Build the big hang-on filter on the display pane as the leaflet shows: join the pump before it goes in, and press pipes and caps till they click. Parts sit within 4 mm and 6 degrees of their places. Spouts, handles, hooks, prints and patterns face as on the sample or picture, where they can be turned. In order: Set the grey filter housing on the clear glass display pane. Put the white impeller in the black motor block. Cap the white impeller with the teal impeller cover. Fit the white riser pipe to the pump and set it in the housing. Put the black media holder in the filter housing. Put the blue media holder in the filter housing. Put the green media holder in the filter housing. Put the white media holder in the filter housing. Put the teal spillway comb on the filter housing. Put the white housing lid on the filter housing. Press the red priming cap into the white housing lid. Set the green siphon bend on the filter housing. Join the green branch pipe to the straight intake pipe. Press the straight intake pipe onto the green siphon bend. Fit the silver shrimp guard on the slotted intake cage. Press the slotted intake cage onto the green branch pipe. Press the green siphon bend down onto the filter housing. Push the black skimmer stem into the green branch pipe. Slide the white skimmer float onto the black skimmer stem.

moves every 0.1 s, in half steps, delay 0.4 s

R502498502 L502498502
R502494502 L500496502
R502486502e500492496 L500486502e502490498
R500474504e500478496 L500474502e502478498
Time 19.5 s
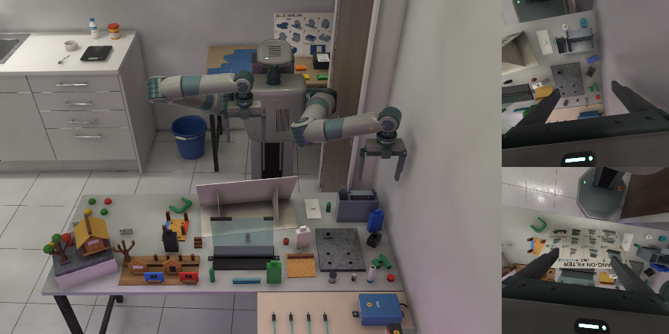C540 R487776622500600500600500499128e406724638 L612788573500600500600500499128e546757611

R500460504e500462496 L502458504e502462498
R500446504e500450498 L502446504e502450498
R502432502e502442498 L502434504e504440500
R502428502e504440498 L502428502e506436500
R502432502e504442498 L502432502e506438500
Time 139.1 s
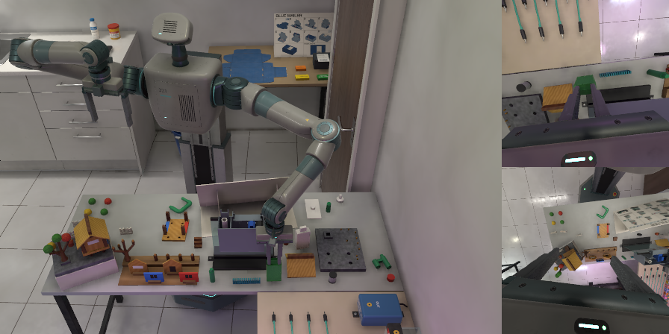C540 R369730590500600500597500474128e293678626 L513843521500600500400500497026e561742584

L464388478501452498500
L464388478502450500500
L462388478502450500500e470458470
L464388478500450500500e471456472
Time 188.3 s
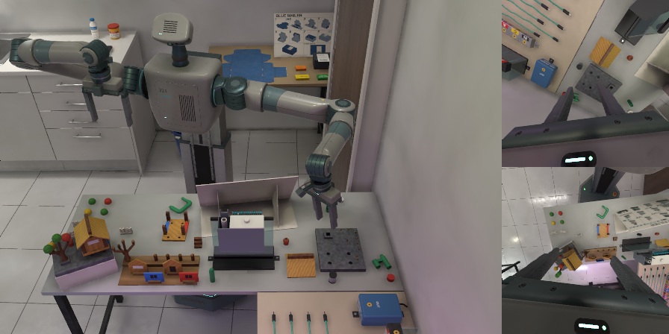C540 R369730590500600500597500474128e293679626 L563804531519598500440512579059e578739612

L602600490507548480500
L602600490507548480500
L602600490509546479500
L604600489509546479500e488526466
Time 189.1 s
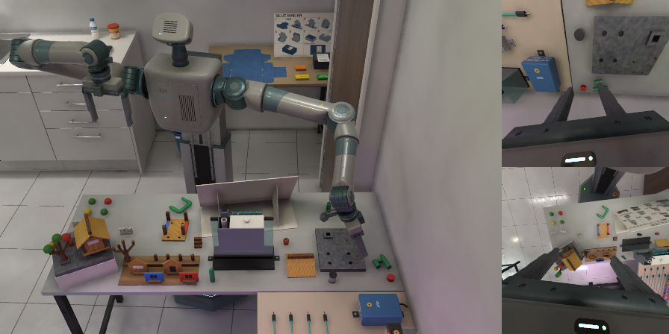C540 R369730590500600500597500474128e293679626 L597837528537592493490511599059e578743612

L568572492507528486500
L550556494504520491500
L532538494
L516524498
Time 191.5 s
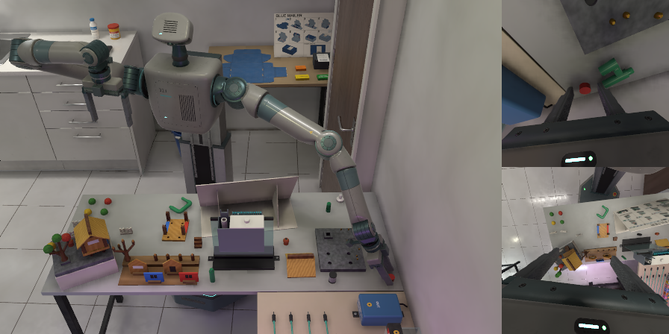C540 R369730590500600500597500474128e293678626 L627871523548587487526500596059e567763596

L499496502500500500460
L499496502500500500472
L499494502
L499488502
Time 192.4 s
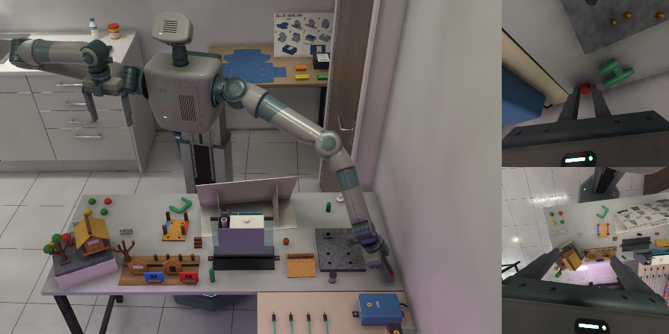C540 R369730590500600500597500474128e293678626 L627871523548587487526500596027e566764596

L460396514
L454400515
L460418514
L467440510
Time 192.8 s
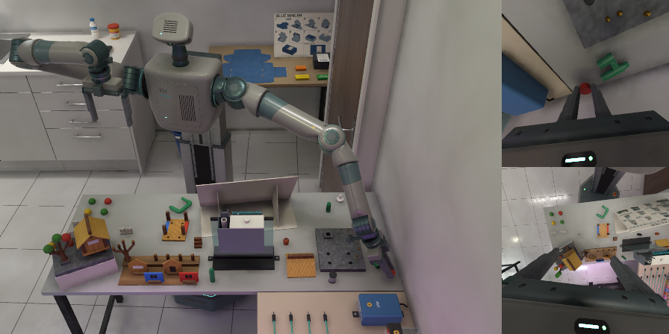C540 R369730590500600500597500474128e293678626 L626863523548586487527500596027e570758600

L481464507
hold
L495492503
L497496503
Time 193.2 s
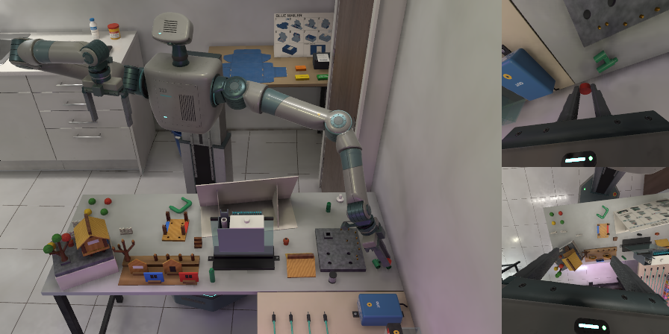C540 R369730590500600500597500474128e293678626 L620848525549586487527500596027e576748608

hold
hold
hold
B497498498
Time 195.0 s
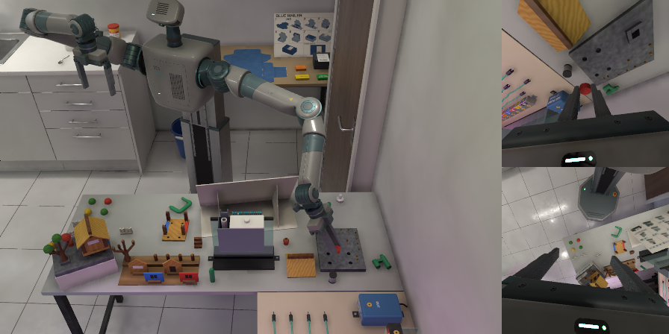C540 R340730654500600500589500454128e274678710 L568843538545586476547500588027e546746629

hold
hold
hold
hold
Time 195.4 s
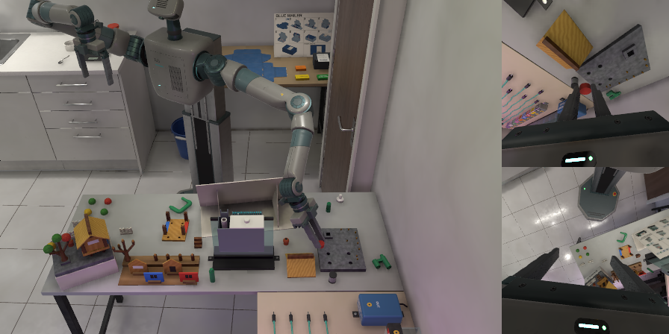C540 R335730669501600500586499450128e272679723 L558843542544586474551500586027e542746633

hold
hold
hold
hold
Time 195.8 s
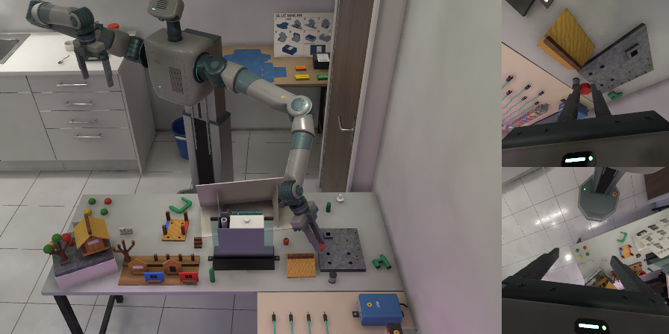C540 R336731667500600501586500450128e272678723 L559845540543587475551500586027e542746633

hold
L499496503
hold
hold
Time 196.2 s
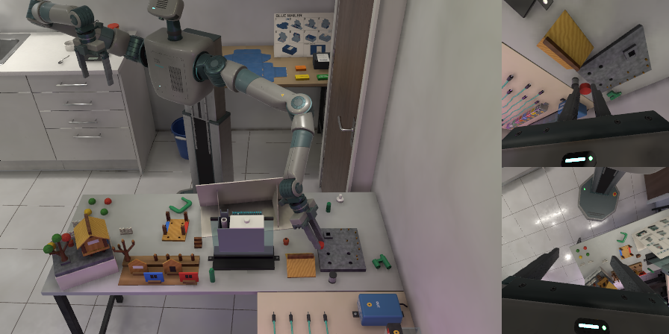C540 R336730668500600500586500450128e272678723 L559844541543586474551500586027e542746633

L490484503500504500500
L480470502500510500500
L463444500500520500500
L447420499500530500500
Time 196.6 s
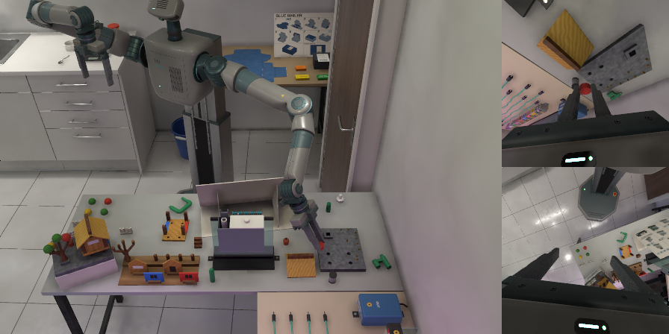C540 R336730668500600500586500450128e272678723 L559844541543586474551500586027e542746633

L431398499500538500500
L419384499500544500500
L414376497501548502500
L411372496501548502500
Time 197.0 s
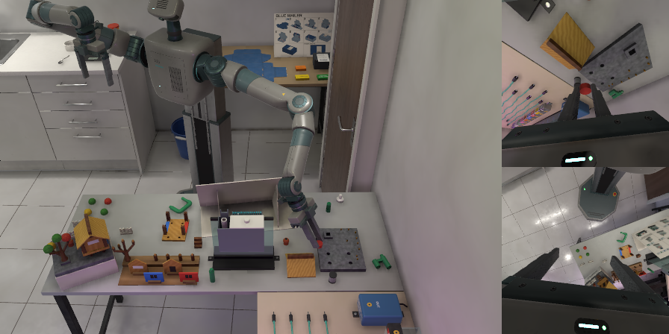C540 R336730668500600500586500450128e272678723 L556840541542586473555500584027e543744635

L409372497501548502500
L408374498500548500500
L402386499500550500500
L393402500500550500500
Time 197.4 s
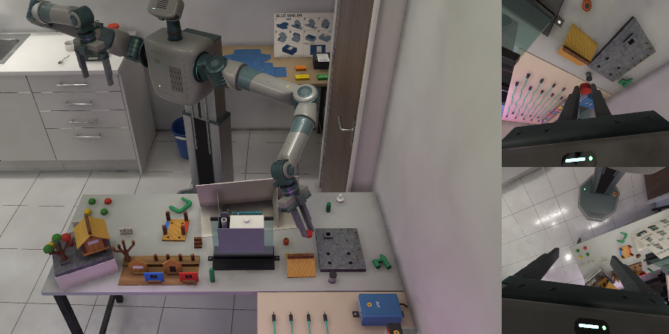C540 R336730668500600500586500450128e272678723 L544824540535586464572500569027e548739641

L379430500501550502500
L365454499501548502500
L356476499501548502500
L354492500500546500500
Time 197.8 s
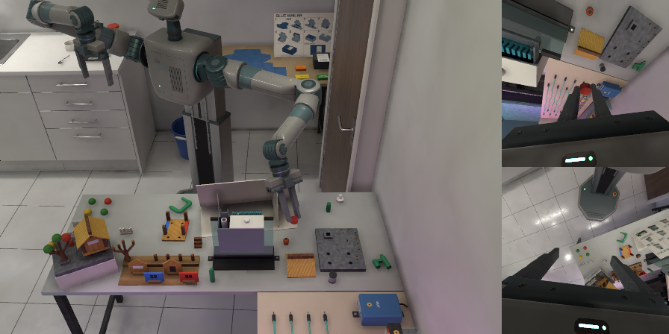C540 R336730668500600500586500450128e272678723 L530804539524587456588500547027e551735645

L373506501500540500500
L396514502500532500500
L431520504500522500500
L459522504
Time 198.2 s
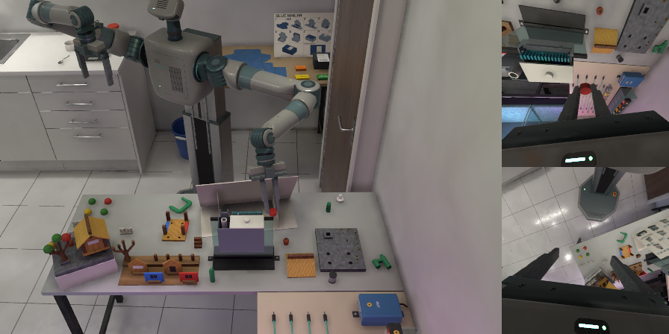C540 R336730668500600500586500450128e272678723 L506795538509587452598500519027e548736641

L481520503
L491514505
hold
hold
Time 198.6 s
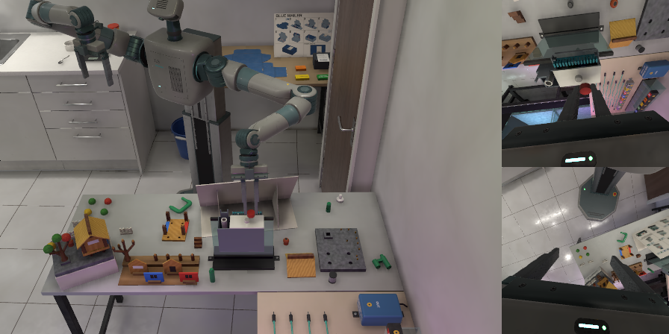C540 R336730668500600500586500450128e272678723 L490797538501587451600500502027e545738636

L499498503
hold
hold
hold
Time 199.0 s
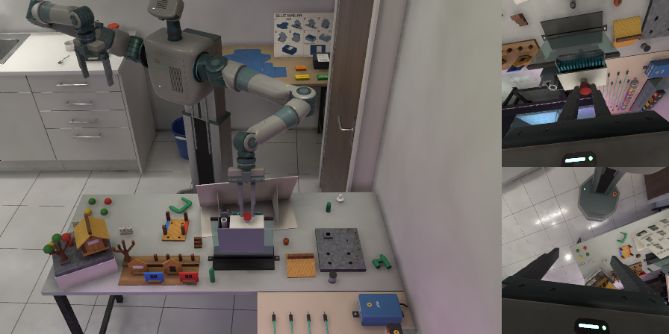C540 R336730668500600500586500450128e272678723 L489800538500587451600500500027e545739636

hold
L498498505
L497502506
L497506506
L497508506
L497512504
L497516504
L499516503
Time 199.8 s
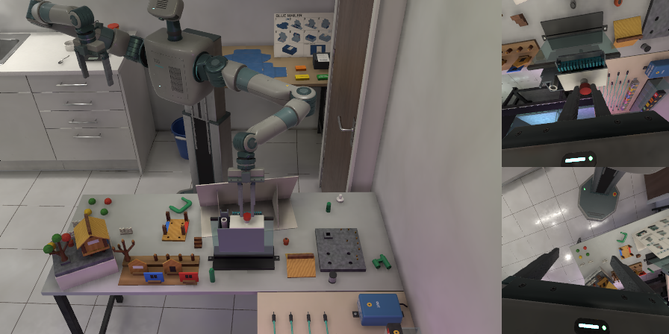C540 R336730668500600500586500450128e272678723 L489800539500587451600500500027e545739636

L500514504
L500510504
hold
hold
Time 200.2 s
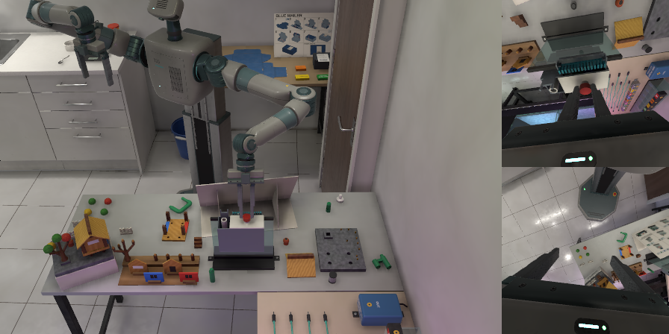C540 R336730668500600500586500450128e272678723 L488803539500587451600500500027e544739636

hold
hold
L499508503
L499518503
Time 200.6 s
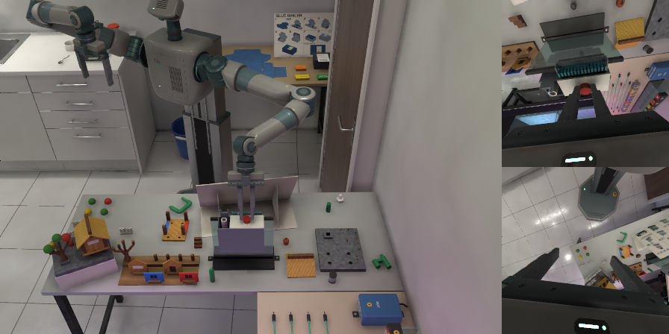C540 R336730668500600500586500450128e272678723 L488805539500587451600500500027e545739636

L499528503
L499536503
L500536504
L500534504
L500524504507502501500
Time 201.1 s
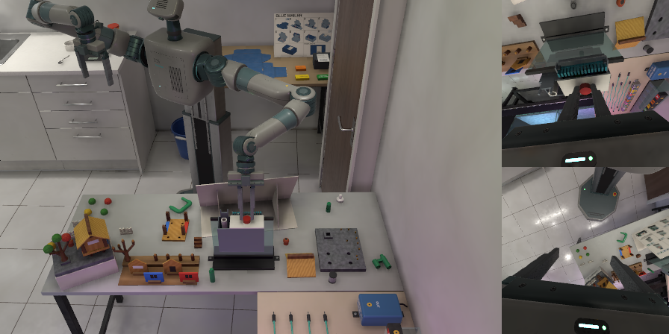C540 R336730668500600500586500450128e272678723 L488805539500587450600500500027e545739636

L500512504
L500502504
L500496504
L500494504
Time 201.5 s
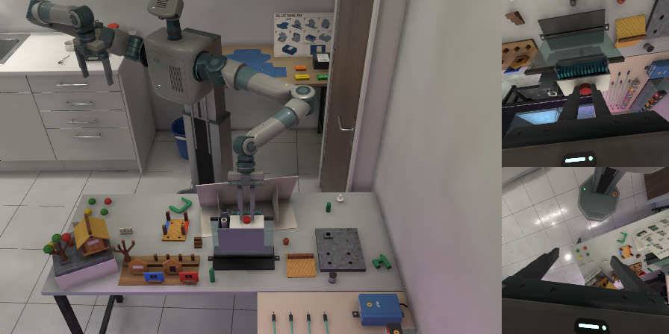C540 R335730669500600500586500450128e272678723 L488805539500585448600500500027e545739636

hold
hold
hold
hold
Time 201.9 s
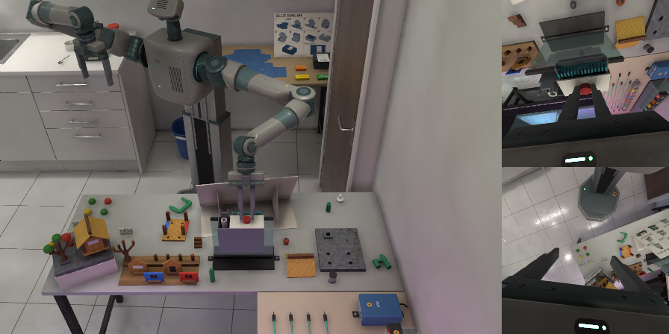C540 R336730668500600500586500450128e272679723 L488805539500587450600500500027e545739636

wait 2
L502494504
L504494503
hold
L504494503
L502494504
hold
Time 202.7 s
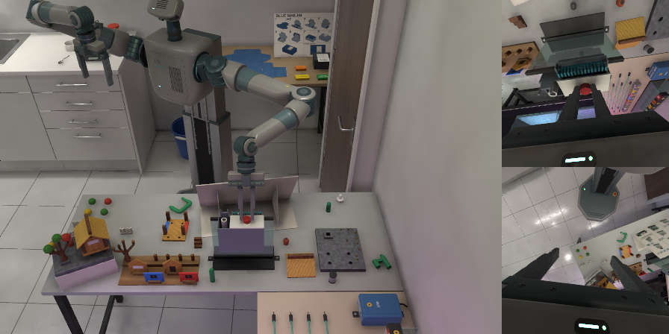C540 R336730668500600500586500450128e272678723 L489805539500587451600500499027e545739636

hold
hold
hold
hold
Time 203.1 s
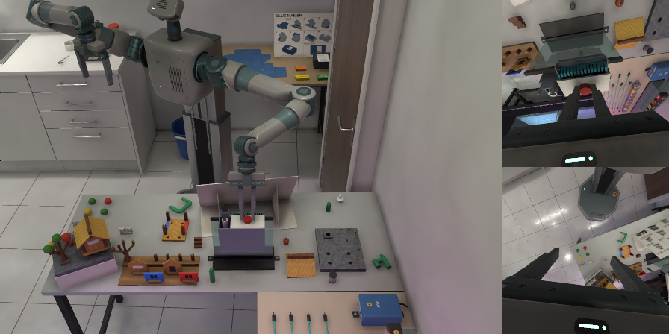C540 R336730668500600500586500450128e272678723 L489805539500587451600500499027e545739637

hold
L499494503500500500517
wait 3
L499494503
L500484504
L497468506
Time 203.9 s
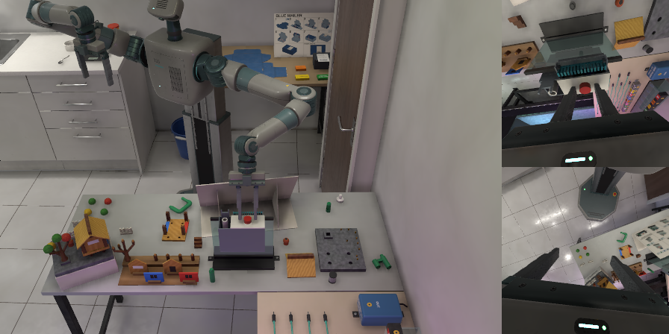C540 R336730668500600500586500450128e272678723 L489804539500587451600500500044e545739637

L494450510501498502500
L481436520504494503500
L466430537509490504500
L443432559515484506505
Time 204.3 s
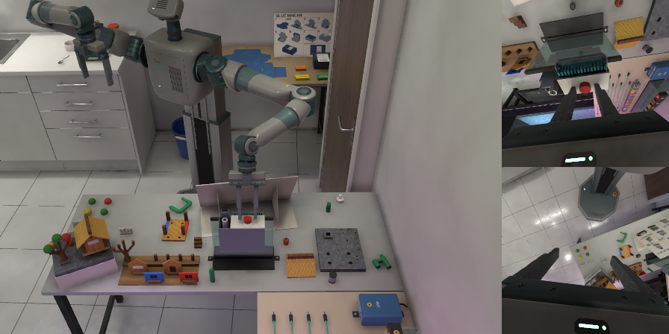C540 R336730668500600500586500450128e272678723 L489803539500587451600500499044e545739637

Re499502498 L422436577518478508500e471498464
L407446592522474511500
L398454602525470512500
L395466608526470511500
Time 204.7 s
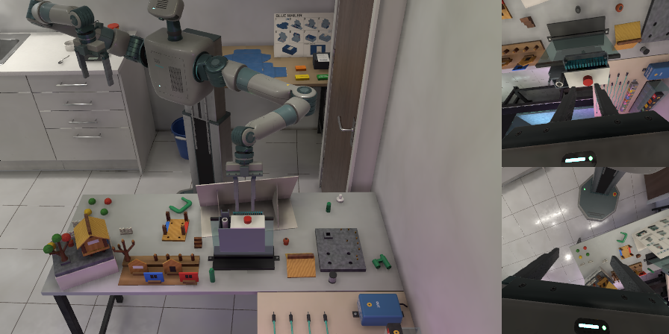C540 R336730668500600500586500450128e272678723 L486794542500589453600502503044e545738636

L392478612527470512500
L389488614527470512500
L387494614527468512500
L387498614527468512500e435502440
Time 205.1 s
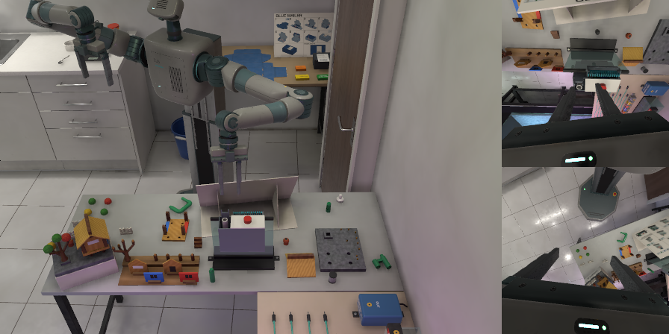C540 R336730668500600500586500450128e272678723 L471786556500593464598507518049e540738630

L386500613527470512500
L388504612526470513500
L390510611527470512500
L398528601527470512500
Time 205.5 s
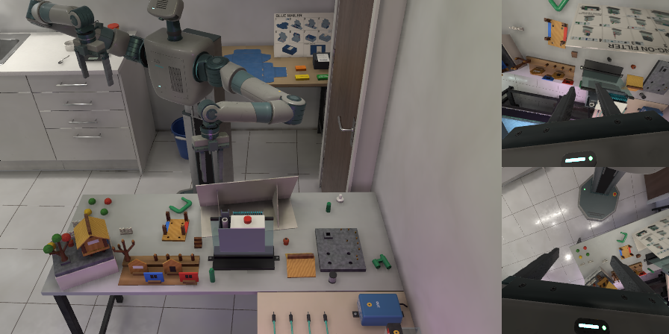C540 R336730668500600500586500450128e272678723 L454784573499597478593509535049e532739622

L410552590528470514500
L427580574528468514500
L441606562527468515500
L449622553526470513500e494552501
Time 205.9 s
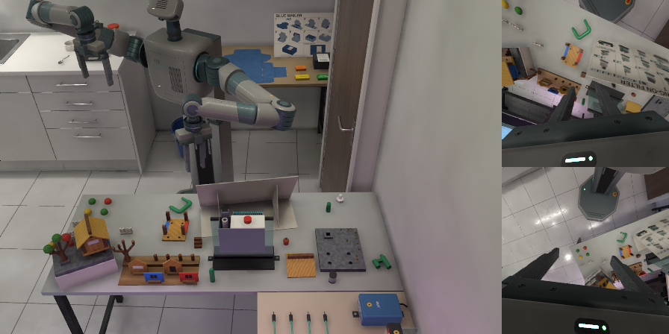C540 R336730668500600500586500450128e273678723 L434786592494600492584509554049e519740611

L455632547524472514500
L458636544522474511500
L460638543516478509500
L459638541513484507500
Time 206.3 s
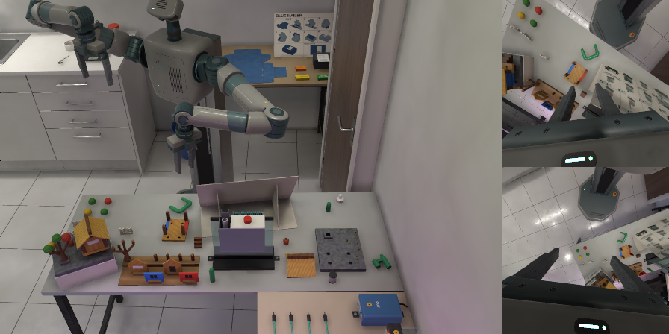C540 R336730668500600500586500450128e273678723 L424798602488599504574506567049e516745609

L460638540
L460638540
L462638539e462570498
L463632536
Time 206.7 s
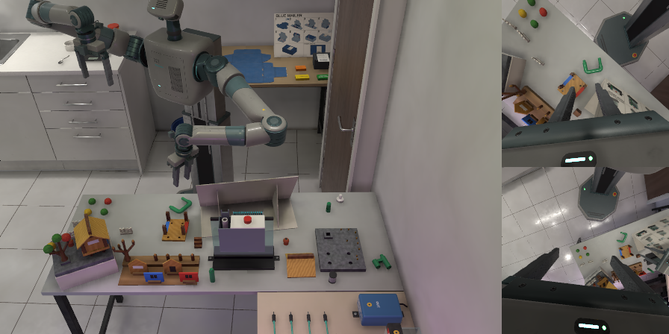C540 R336730668500600500586500450128e272678723 L417823609481597514563501578049e514757610

L468620533
L474598528
L482574521
L487550514
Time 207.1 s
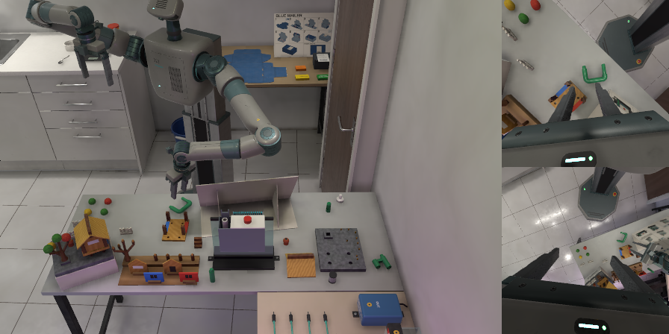C540 R336730668500600500586500450128e272678723 L411843614480597516562500579049e510766610

L491530509
L494516506
hold
hold
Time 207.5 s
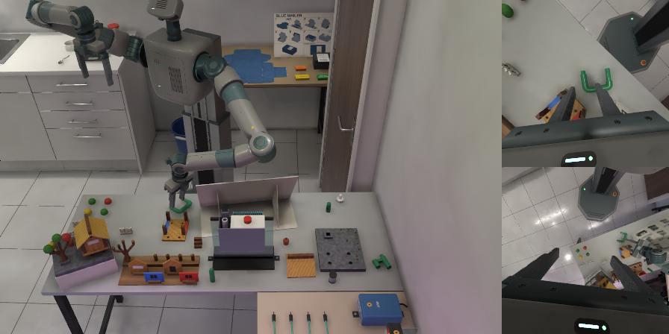C540 R336730668500600500586500450128e272678723 L407859618480597516562500579049e504776610

L501500502
hold
hold
hold
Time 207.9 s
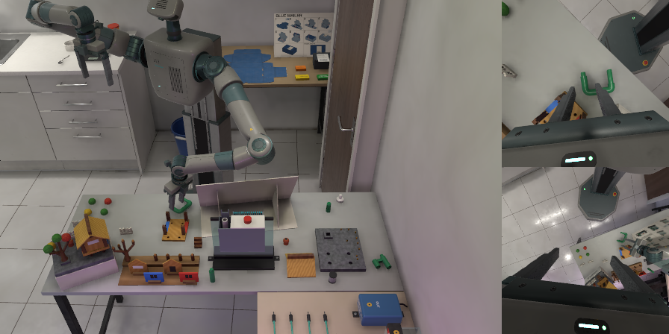C540 R336730668500600500586500450128e272678723 L406862619480597515562501579049e503778611

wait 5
L496510502500498500500
L493524504
L490542508
L487550509500498500500
L489546508
L492534507
